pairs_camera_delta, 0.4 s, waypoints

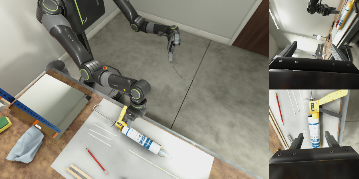R -5 154 729, -14 74 66, 51 -52 68, 68. L 218 -219 835, -16 76 -63, -8 63 77, 105. Camera 1612, -1 -53 -85

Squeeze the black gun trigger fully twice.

done
